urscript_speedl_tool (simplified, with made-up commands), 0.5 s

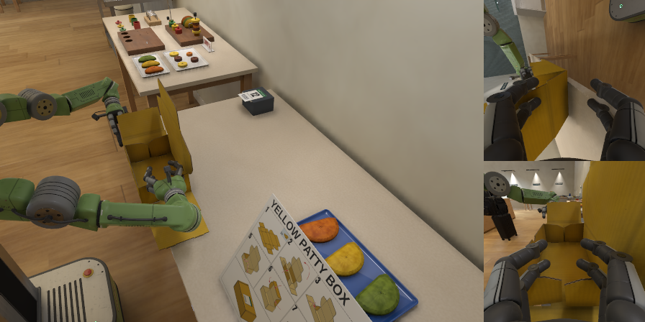R -262 710 787, -43 15 89, 90 0 43, 51, tips 18 -33 147, 18 33 147, -18 27 146, -18 -32 146. L -474 760 1049, 39 41 -82, -11 91 40, 80, tips 18 48 147, 18 -48 147, -18 -47 147, -18 48 147. Base. Camera 1618, 0 65 76, 100 0 0

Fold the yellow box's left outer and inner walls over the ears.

right: speedl(in_tool([-0.001, 0.001, 0.000, 0.00, 0.00, 0.00]), a=5)
right: rq_move(152)
right: set_thumb([0.000, 0.000, 0.000])
right: set_index([0.000, 0.000, 0.000])
right: set_middle([0.000, 0.009, 0.003])
right: set_ring([0.000, -0.003, 0.002])
left: speedl(in_tool([-0.075, -0.094, 0.095, 0.07, 0.02, -0.15]), a=5)
left: rq_move(93)
left: set_thumb([0.000, 0.000, 0.000])
left: set_index([0.000, 0.000, 0.000])
left: set_middle([0.000, -0.002, 0.000])
left: set_ring([0.000, 0.000, 0.000])
set_base([0.000, 0.000, 0.000])
